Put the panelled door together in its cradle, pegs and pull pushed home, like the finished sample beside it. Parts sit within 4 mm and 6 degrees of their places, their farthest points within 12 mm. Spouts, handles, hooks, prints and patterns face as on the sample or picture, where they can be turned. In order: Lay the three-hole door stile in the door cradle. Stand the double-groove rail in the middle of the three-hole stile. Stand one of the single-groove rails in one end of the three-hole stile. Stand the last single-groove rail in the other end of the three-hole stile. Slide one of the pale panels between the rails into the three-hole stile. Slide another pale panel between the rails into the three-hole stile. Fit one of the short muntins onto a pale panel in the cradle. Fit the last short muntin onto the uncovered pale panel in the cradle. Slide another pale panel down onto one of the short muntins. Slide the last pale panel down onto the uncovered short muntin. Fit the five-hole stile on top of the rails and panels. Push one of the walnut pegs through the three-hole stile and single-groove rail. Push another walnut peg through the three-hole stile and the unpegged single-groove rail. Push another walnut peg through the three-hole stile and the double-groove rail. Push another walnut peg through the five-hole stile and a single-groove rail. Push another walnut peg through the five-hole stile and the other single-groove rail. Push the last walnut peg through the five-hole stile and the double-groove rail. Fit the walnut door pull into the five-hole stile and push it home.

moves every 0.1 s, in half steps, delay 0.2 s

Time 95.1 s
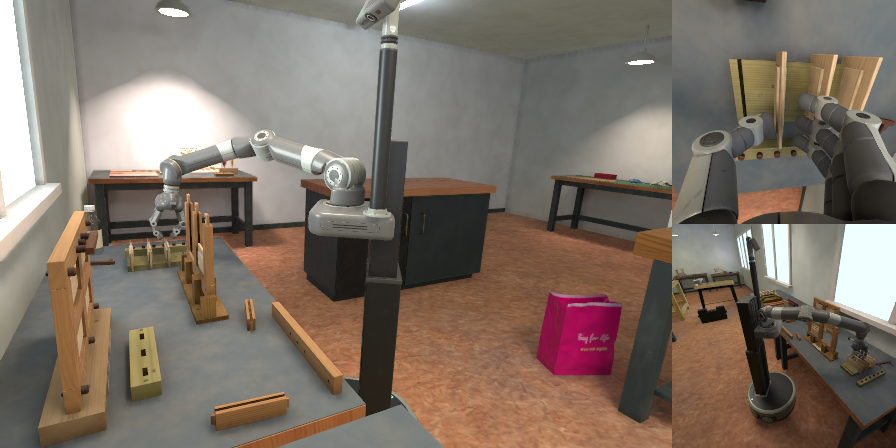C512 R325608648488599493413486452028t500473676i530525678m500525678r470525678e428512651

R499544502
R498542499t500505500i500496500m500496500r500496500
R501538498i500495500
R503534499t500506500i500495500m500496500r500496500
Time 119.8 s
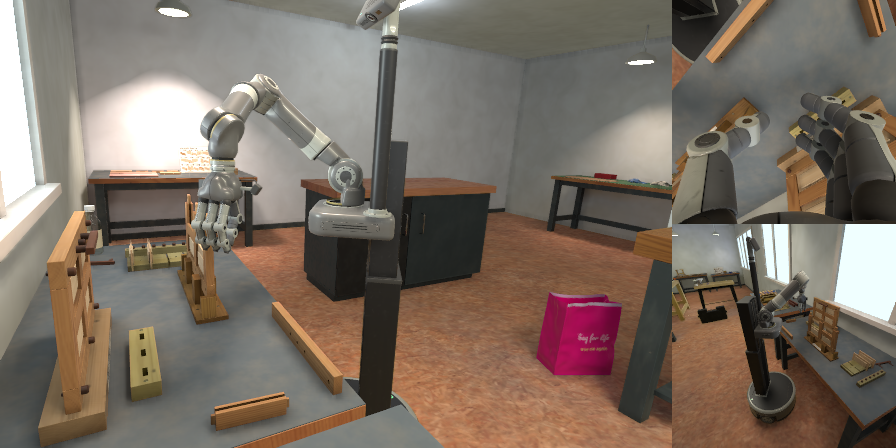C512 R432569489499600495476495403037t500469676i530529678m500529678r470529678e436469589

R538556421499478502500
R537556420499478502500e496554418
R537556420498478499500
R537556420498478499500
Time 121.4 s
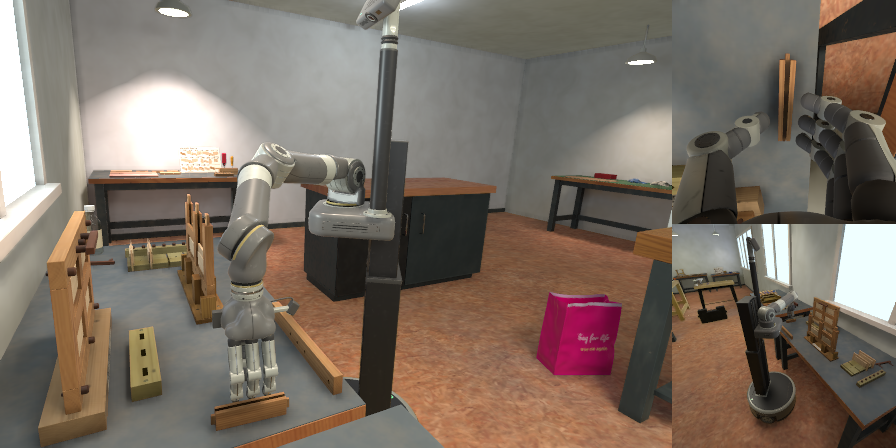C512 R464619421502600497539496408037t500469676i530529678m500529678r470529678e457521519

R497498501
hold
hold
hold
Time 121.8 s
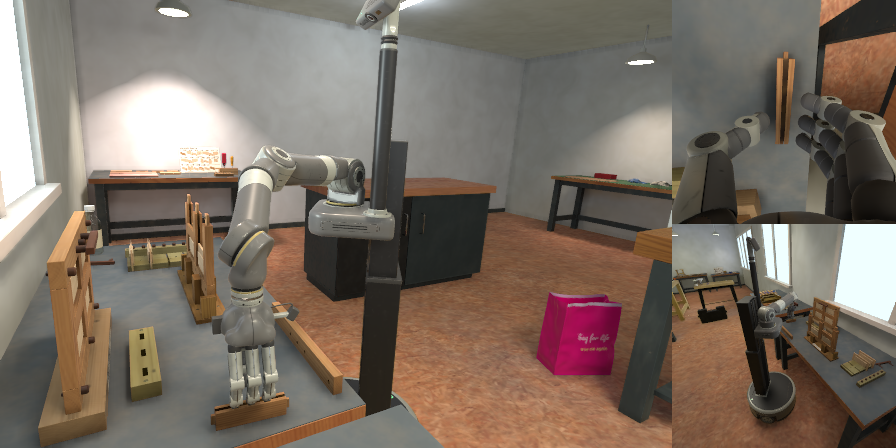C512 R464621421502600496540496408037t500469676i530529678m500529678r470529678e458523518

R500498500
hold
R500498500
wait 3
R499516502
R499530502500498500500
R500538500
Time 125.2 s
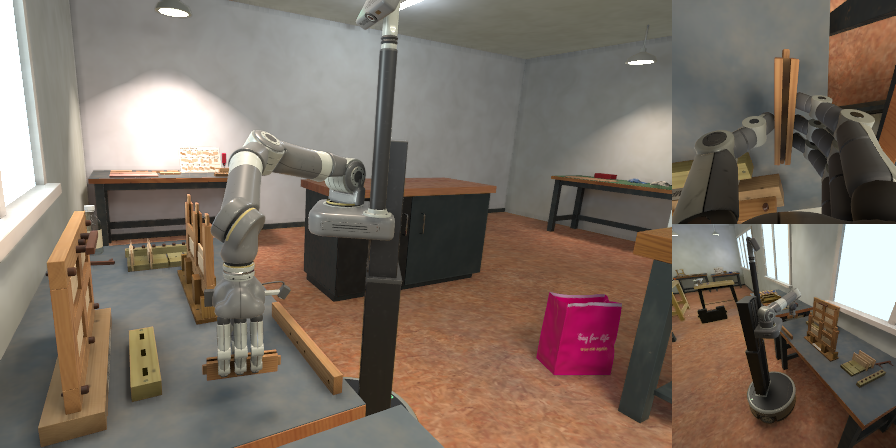C512 R456611431501600495528495404018t500478675i530518678m500519678r470519678e447511528

R445448577503526499500
R445448577503526499500
R446446575501526498500
R446448575501526498500
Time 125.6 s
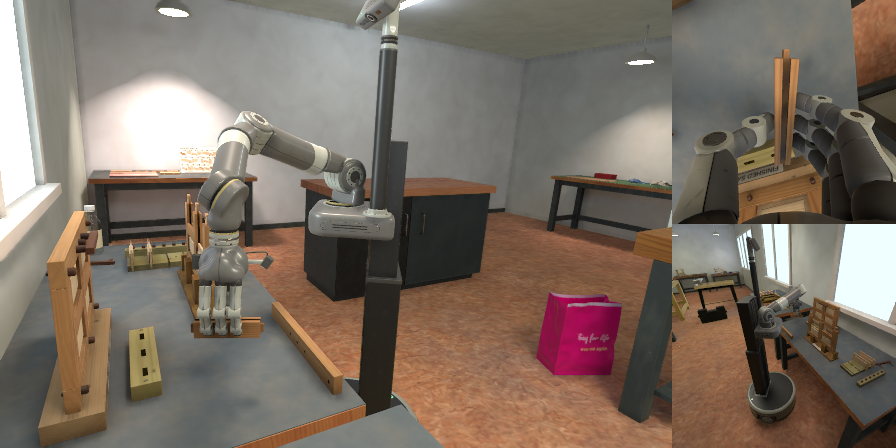C512 R443599448500600495508495400018t500478675i530518678m500519678r470519678e436499545

R443448576503528499500e485456574
R443448576503528499500e488460573
R445448577502526501500
R446448575500526500500
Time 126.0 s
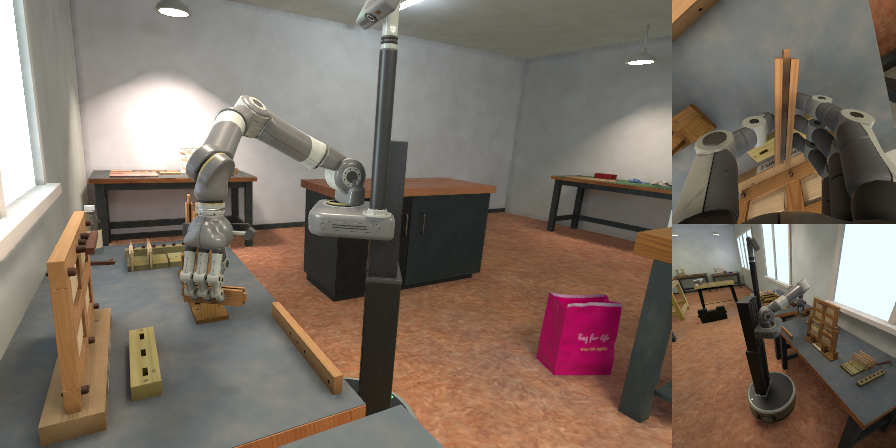C512 R431588465499600495487495401018t500478675i530518678m500519678r470519678e432487562

R446450575501526498500
R445450577503526499500
R445450577503526499500e509468567
R446450578501528498500
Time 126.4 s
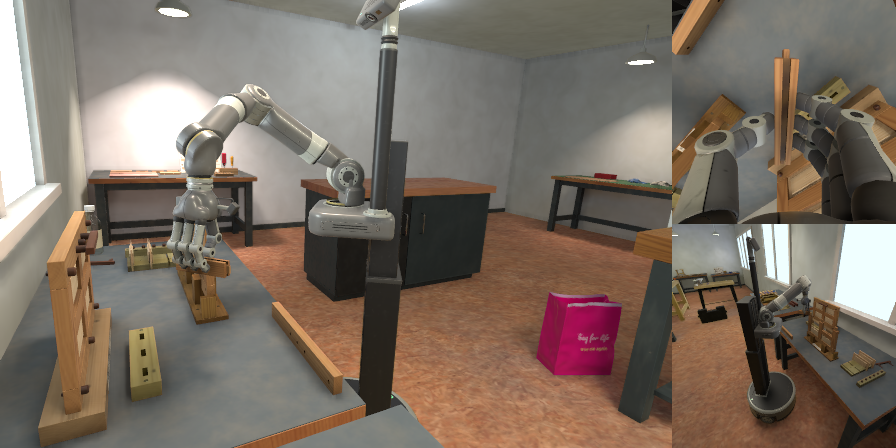C512 R419576482498600495467495406018t500478675i530518678m500519678r470519678e432477579

R448452579500528500500
R449454582502526501500
R453454582503526499500e521472557
R452456583501526498500e522476555
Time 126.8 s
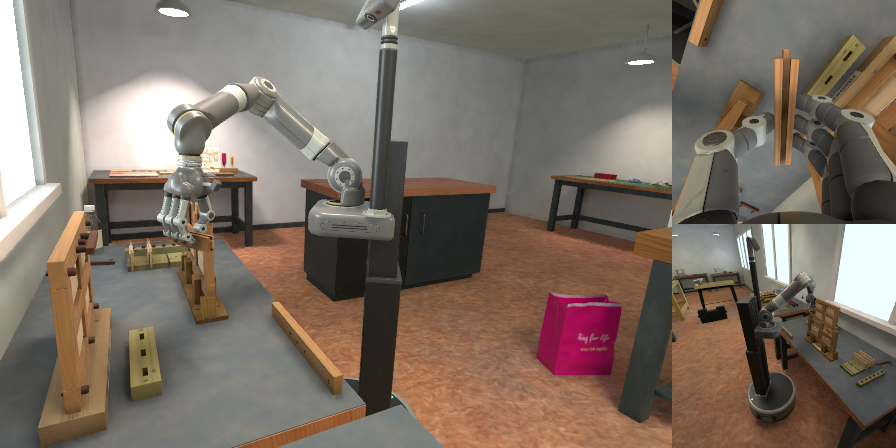C512 R406565499497600495448495415018t500478675i530518678m500519678r470519678e435469594

R453460586500526500500e528474554
R460460590502528501500e533474552
R469464595503528499500
R474472598501526498500
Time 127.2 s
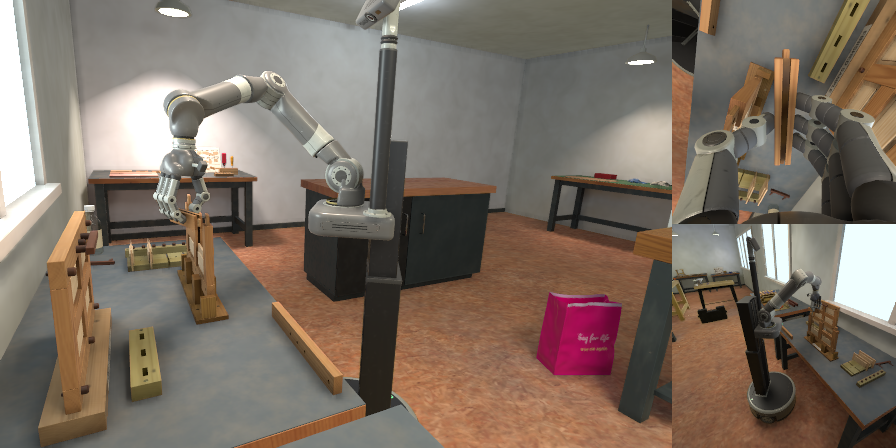C512 R396555518497600496432495427018t500478675i530518678m500519678r470519678e441463607

R486480597500526500500
R500488591502524501500e547476548
R512496570503518499500
R514502546501512498500
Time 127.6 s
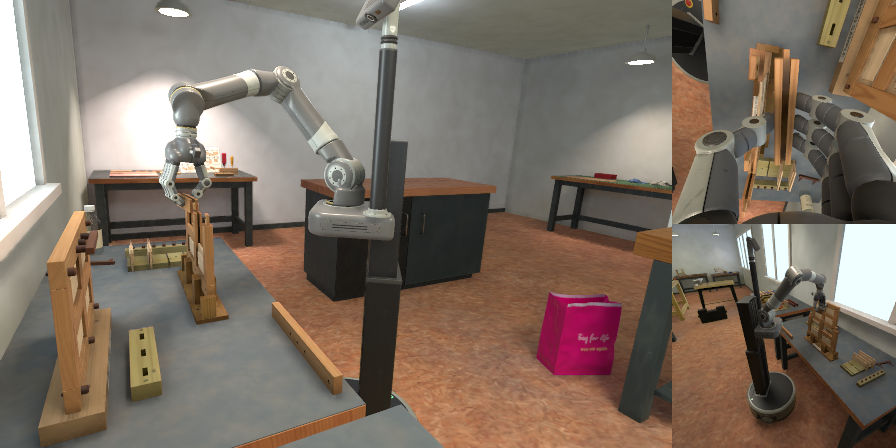C512 R390549540496600497418495443018t500478675i530518678m500519678r470519678e451457619

R508504523
hold
hold
hold
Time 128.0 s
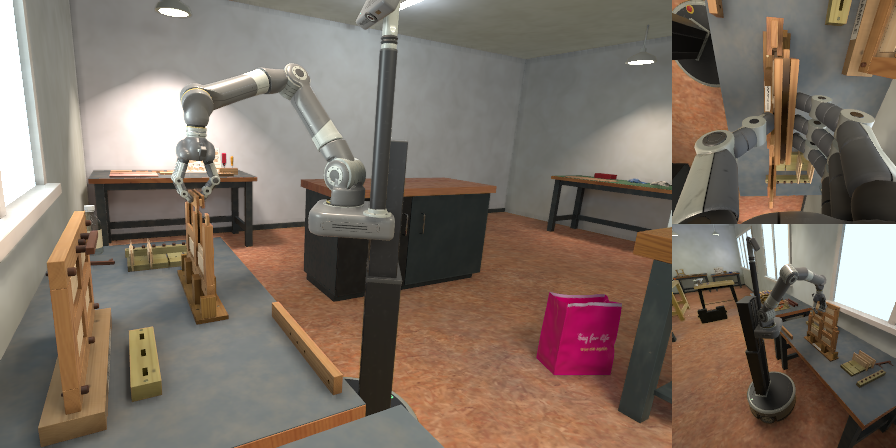C512 R392549551496600497413495452018t500478675i530518678m500519678r470519678e458454625

R511504504501502503500
R520510509500504504500
R519514508498504504500
R510516503
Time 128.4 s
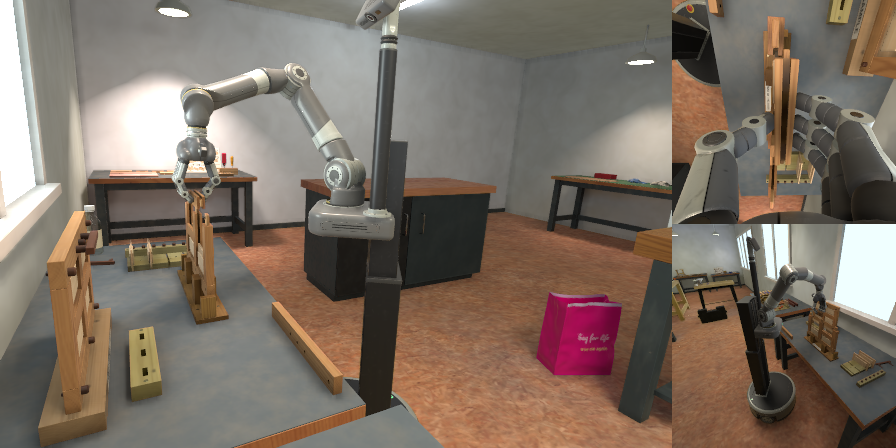C512 R393549552496600498412495452018t500478675i530518678m500519678r470519678e459453625

R502520501
R500522500
R500522500
R500524500
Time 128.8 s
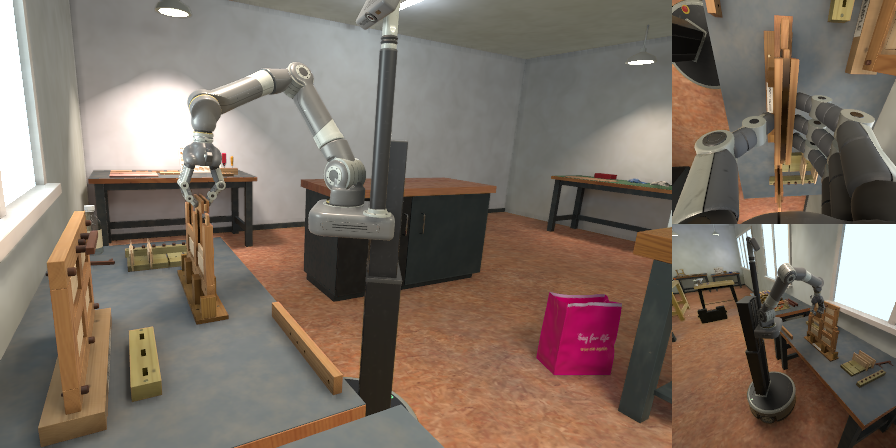C512 R396553553494600497412493454018t500478675i530518678m500519678r470519678e460453626

R500524500
R500522500
R502518501e490508506
R502518501
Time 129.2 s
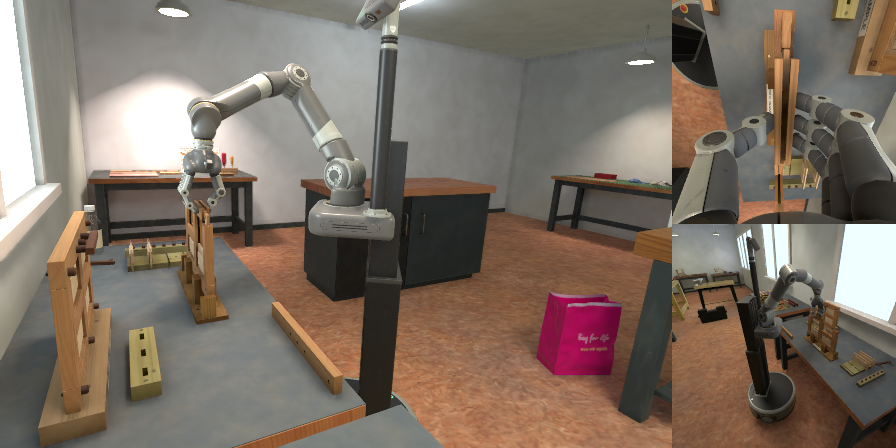C512 R396558553494600497412494454018t500478675i530518678m500519678r470519678e458454626

R500518500
R498518499
R500518500
R502516501
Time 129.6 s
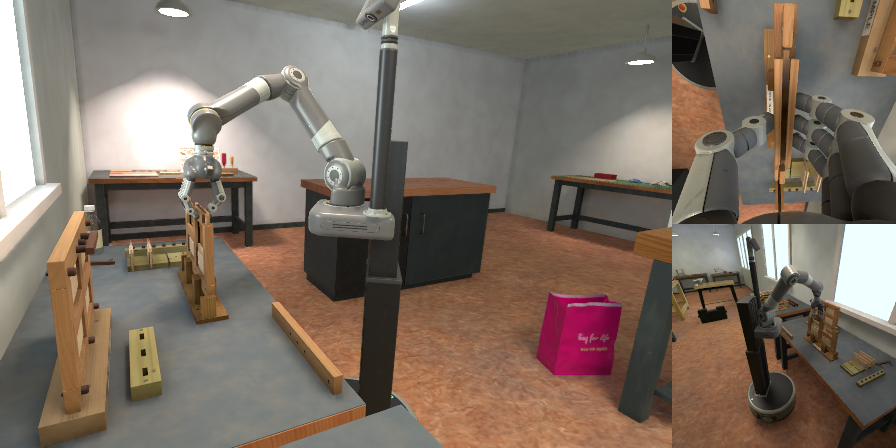C512 R396562553494600497412494454018t500478675i530518678m500519678r470519678e456456627

hold
R500502500
hold
hold
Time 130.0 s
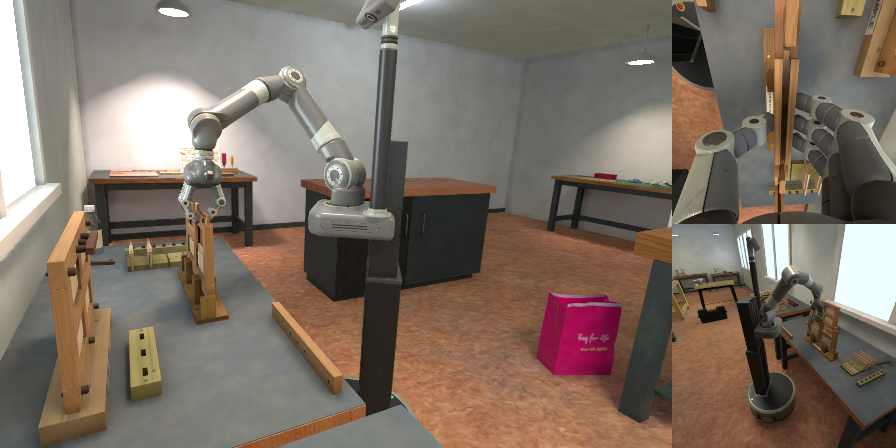C512 R396566553494600497412494454018t500478675i530518678m500519678r470519678e454456627

R500522500
R500544500
R500558500
R500562500502500501500e468526496
R500558500t500519493m500489496r500488496
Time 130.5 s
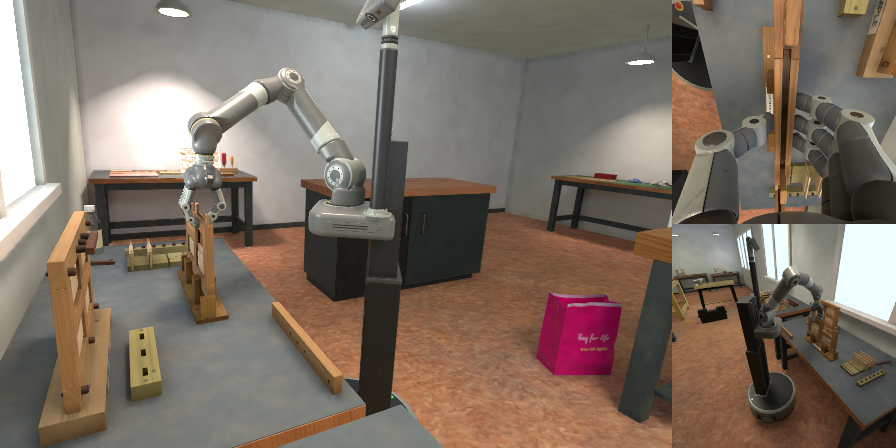C512 R396570553494600497412494454018t500478675i530518678m500519678r470519678e452458626

R501550498
R500536500
R500524500
R500516500
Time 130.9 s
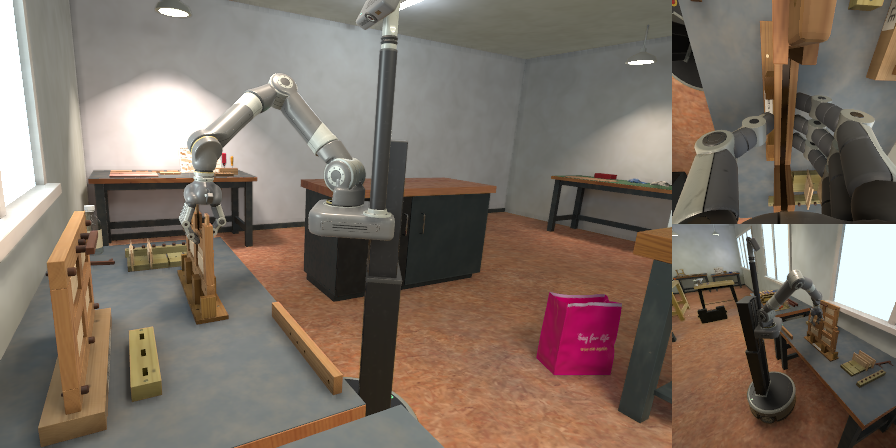C512 R396583553494600498412494454018t500478675i530518678m500519678r470519678e446463625

R500514500
R500514500
R502514501
R502516501
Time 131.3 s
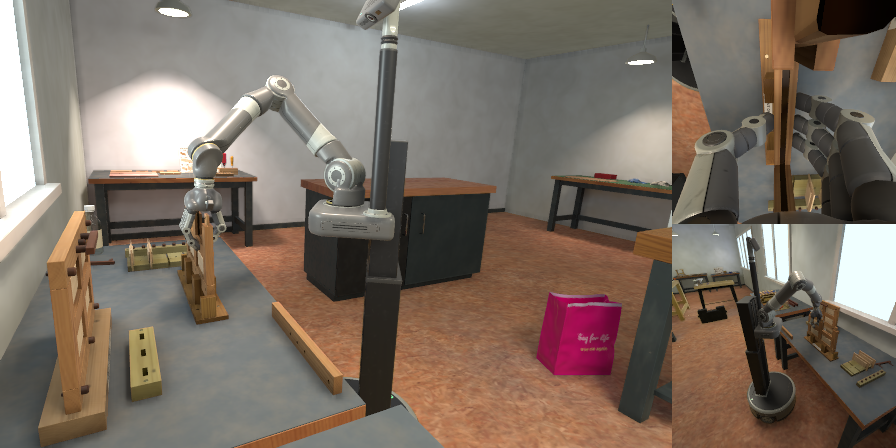C512 R396587553494600498412494454018t500478675i530518678m500519678r470519678e444465625

R500512500
R500504500
R502498501
R502496501
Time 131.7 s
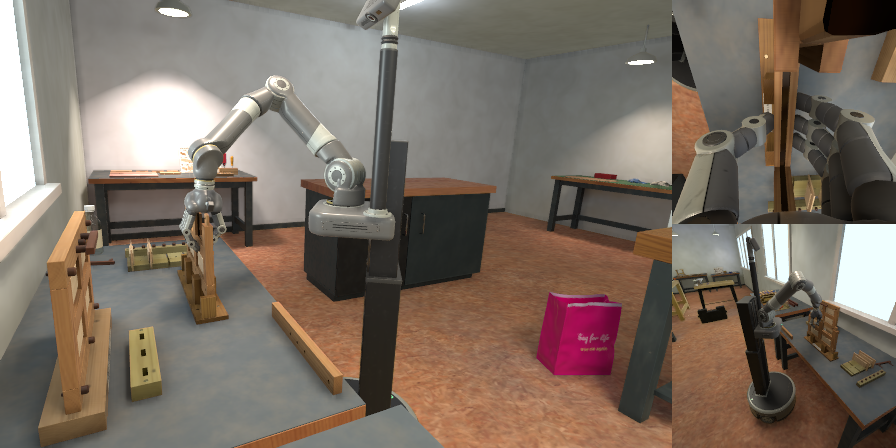C512 R396588553493600498412493453017t500478675i530518678m500518677r470519678e443465625

hold
R500498500
hold
Rt500515495i500493498m500492498r500491497
R500498500t500505498i500497499m500497499r500497499
Rt500499500i500501500m500501500r500501500
R500498500t500498500i500502500m500502500r500502500
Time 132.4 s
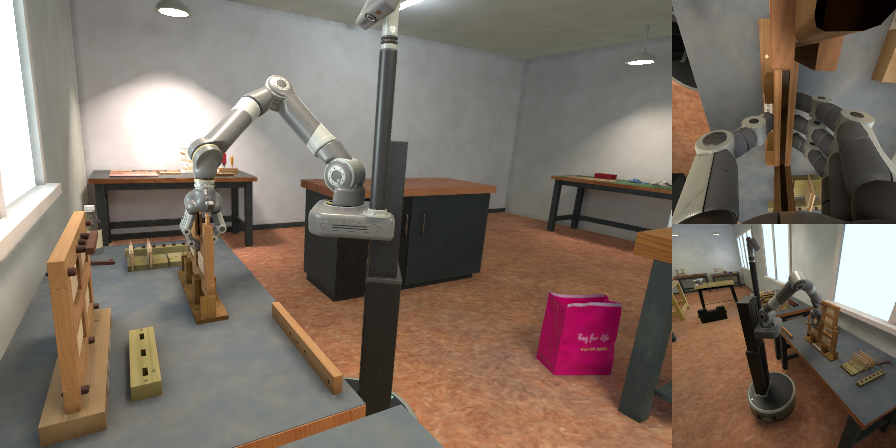C512 R396587553494600498412494453018t500477676i530518678m500519678r470519678e444465624

R500494500t500501500i500500499m500500499r500500499
R500476500t500499500i500501500m500501500r500501500
R500454500t500498500i500502500m500502500r500502500e520484509
R500432500e529476509
R499418502i500504500m500503500r500503500e538470505
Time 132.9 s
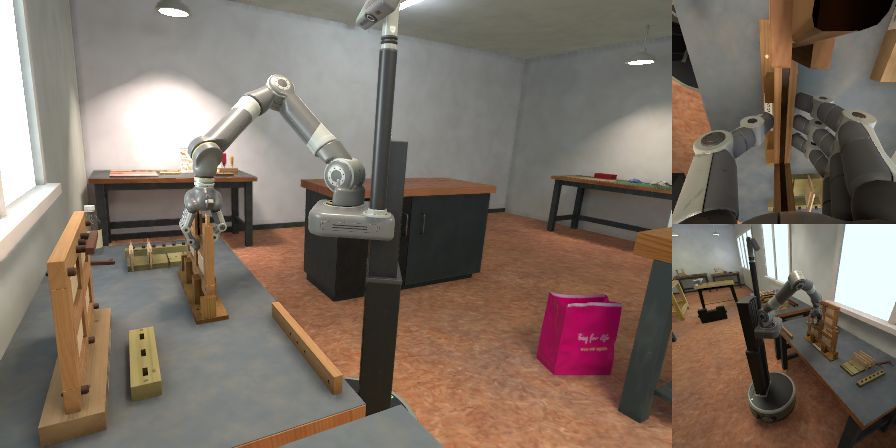C512 R396585553494600498412494454022t500475676i530520678m500520677r470521678e445463625

R500414500e542470502
R503416499m500502500e538474500
R502428501
R507446504501500498500
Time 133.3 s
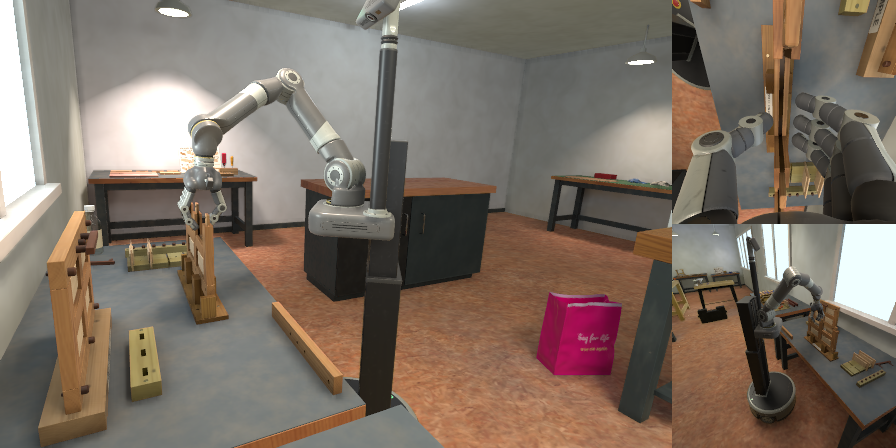C512 R396568553493600498412493454026t500473676i530523678m500523678r470523678e453457626

R522456510502500496500
R541462517
R558458527502500496500
R568454530501500494500e569474519
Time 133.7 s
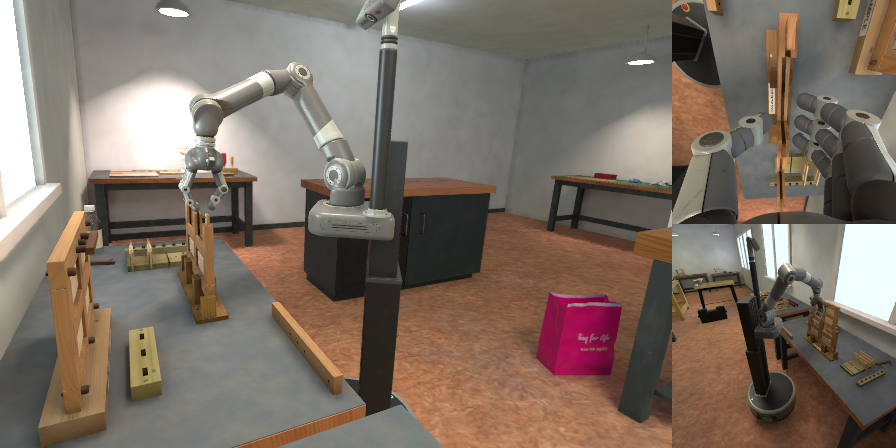C512 R398554554494600498412494453027t500473676i530524678m500524678r470524678e462452627

R568452530501500494500e565482524
R562456529503500495500e558488527
R552464521503500495500e542496523
R537476516501500494500e524500518
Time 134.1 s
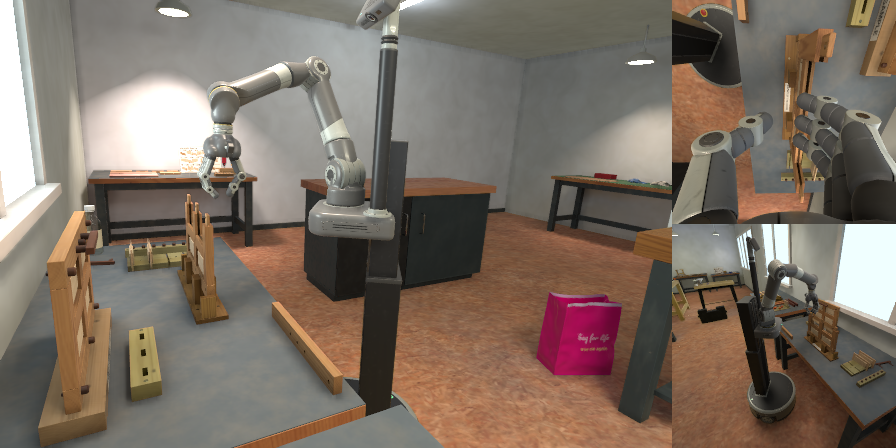C512 R412544560497600499412497453028t500473676i530524678m500524678r470524678e477446631

R519488508e510500510
R505496503
hold
hold
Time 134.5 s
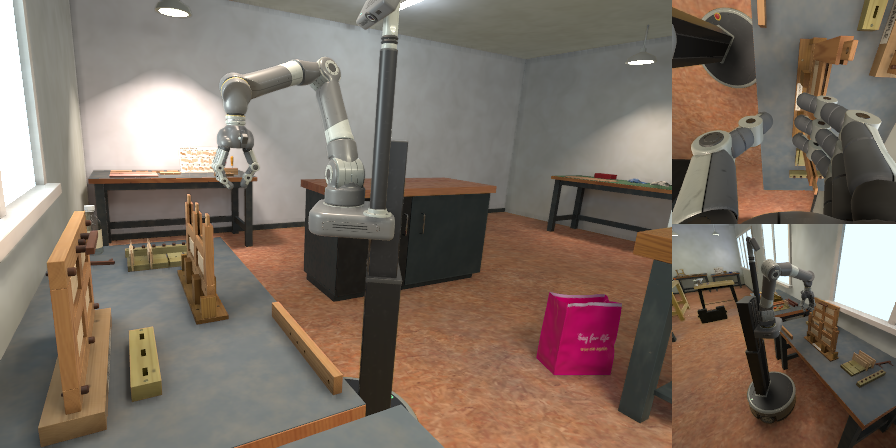C512 R421538563499600500412499453028t500473676i530524678m500524678r470524678e484445635

hold
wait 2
R500502500
hold
hold
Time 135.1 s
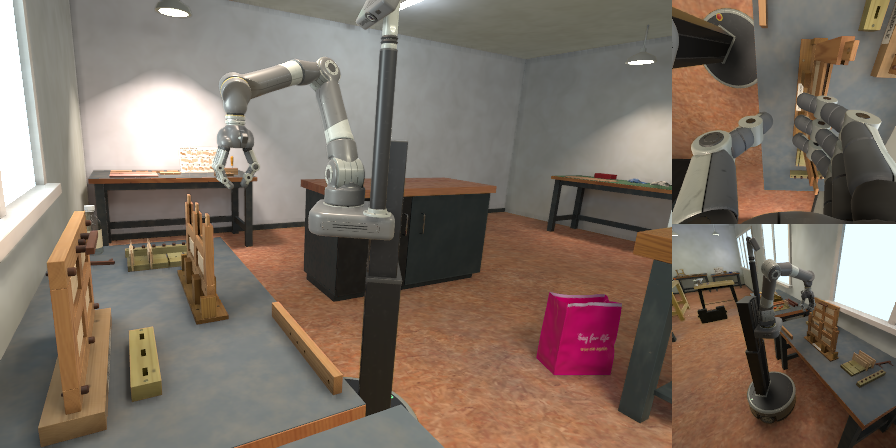C512 R421538563500600500412500453028t500473676i530524678m500524678r470524678e484445635

hold
B500500497
B500500489
B500500476
B500500463
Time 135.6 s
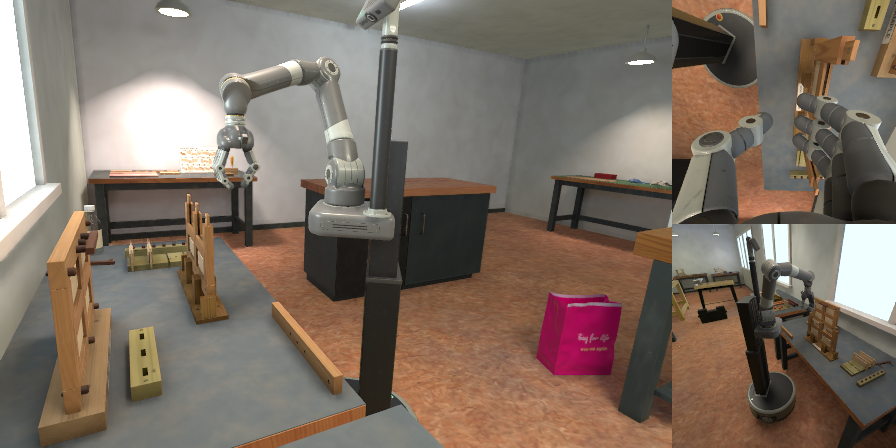C512 R421539564500600500411500454028t500473676i530524678m500524678r470524678e484445635

R500500504 B500500452
B500500443
B500500436
B500500430
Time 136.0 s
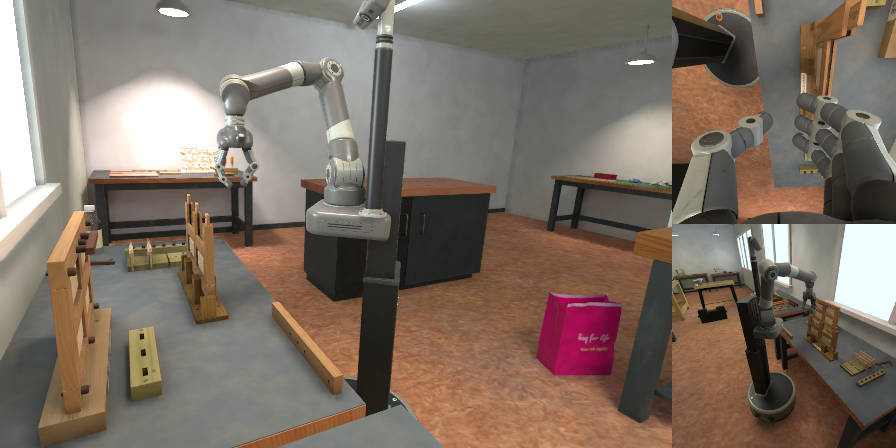C512 R418539575500600500407500463028t500473676i530524678m500524678r470524678e488445639

B500500427
B499500427
B499500429
R500498500 B500500433
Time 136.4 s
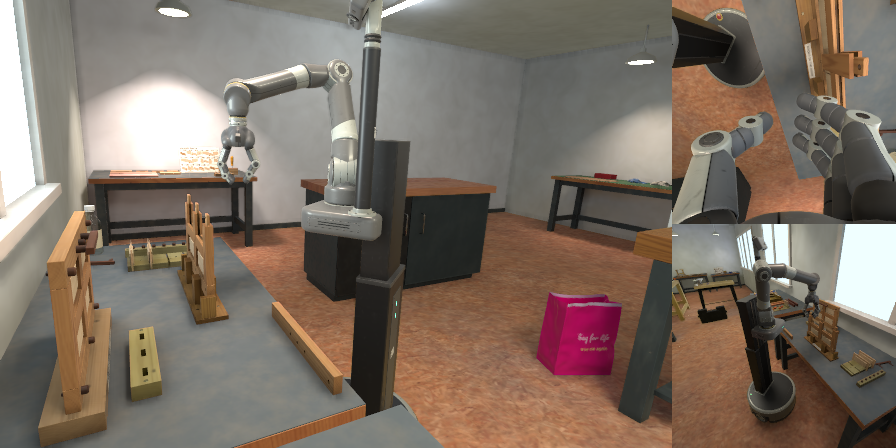C512 R415539598500600500401500484028t500473676i530524678m500524678r470524678e498445646

B500500439
B500500448
R501500498 B500500459
B500500471
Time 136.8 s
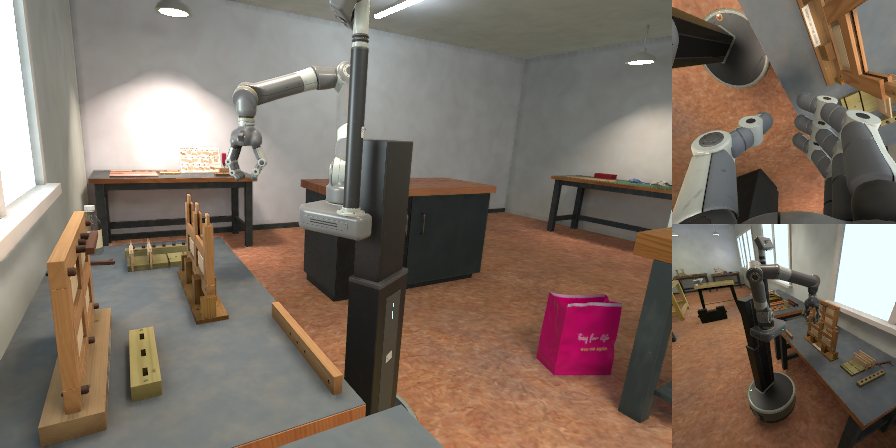C512 R416539618500600500400500502028t500473676i530524678m500524678r470524678e508445650

B499500483
R499500497 B501500494
B507500500
B517500501
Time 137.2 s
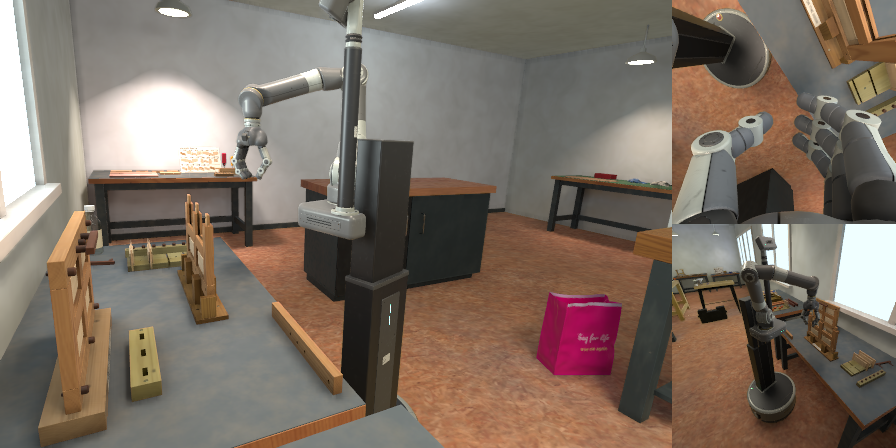C512 R419539631500600500401500514028t500473676i530524678m500524678r470524678e513446652

B527500502
B536500503
B545500503
B552500502
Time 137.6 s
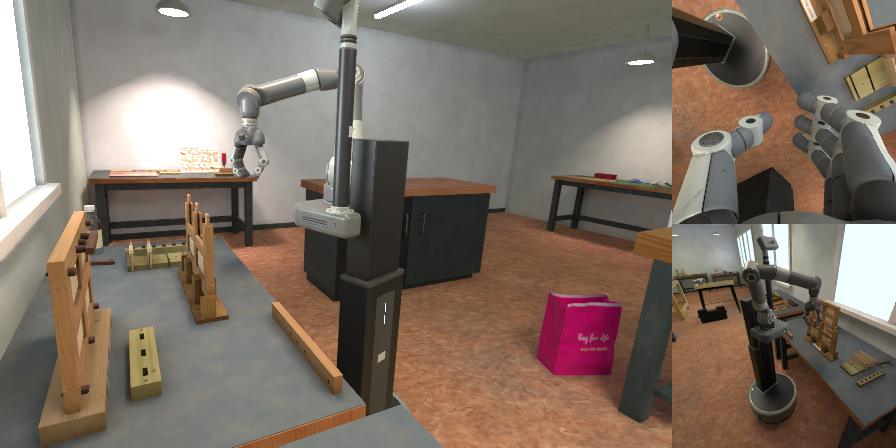C512 R414539635500600500401500515028t500473676i530524678m500524678r470524678e508445656

B557500501
B561500501
B565500500
B566500500
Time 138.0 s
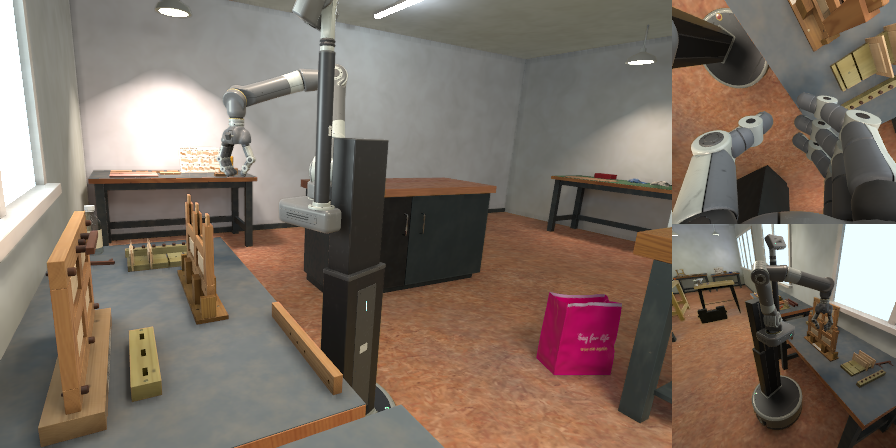C512 R397539650500600500401500514028t500473676i530524678m500524678r470524678e491445671

B566500500
B564500500
B560500500
B556500500
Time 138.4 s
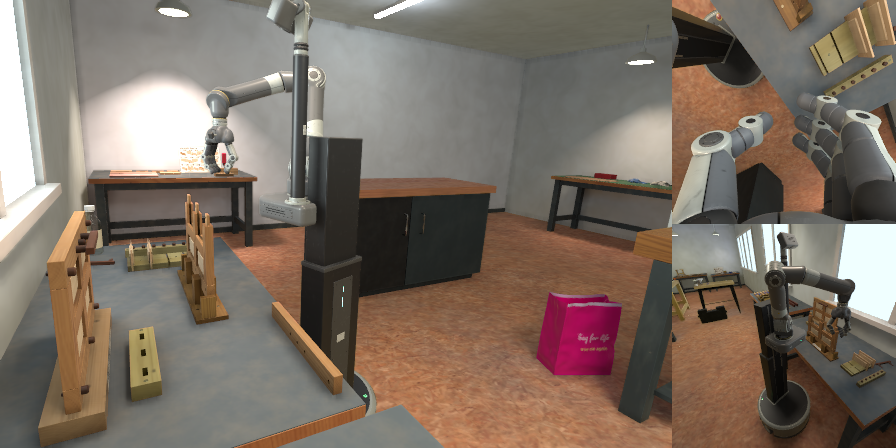C512 R375539669500600500401500514028t500473676i530524678m500524678r470524678e468445690

B550500500
B542500499
B533500499
B525500500
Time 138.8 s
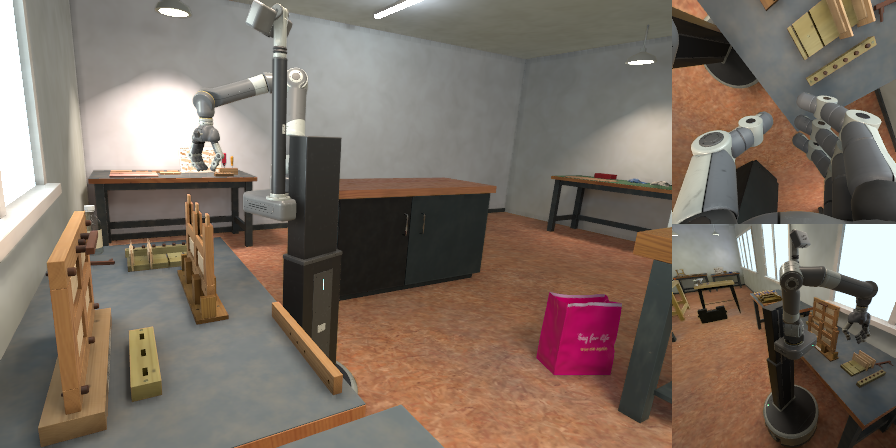C512 R355539686500600500401500514028t500473676i530524678m500524678r470524678e449445706

B515500500
B506500501
B500500506
B499500518
